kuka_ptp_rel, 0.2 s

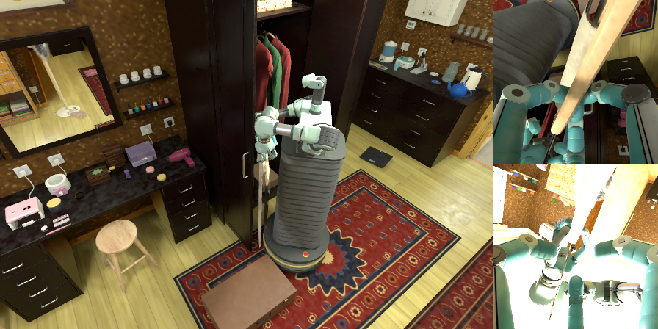R joints 67 -3 -59 131 68 -67 -30, 263 249 1336, -6 99 -14, -98 -3 18, 44, tips 0 -30 133, 26 15 133, -26 15 133. L joints 17 134 -5 122 -63 96 48, 258 365 1319, -5 -20 -98, 50 84 -20, 0, tips 0 7 133, 7 -5 134, -7 -4 133. Torso joints 499. Camera 149 1477 2275, 14 -73 -67, -98 -18 0

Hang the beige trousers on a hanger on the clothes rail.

R: PTP_REL {A1 -1.03, A2 -1.31, A3 -1.94, A4 -3.22, A5 -1.02, A6 3.58, A7 -10.82}
L: PTP_REL {A1 0.01, A2 0.01, A3 0.00, A4 -0.06, A5 0.00, A6 0.06, A7 -0.07}
L: SET_thumb({thumb_x 0.0, thumb_y -1.0, thumb_z 0.0})
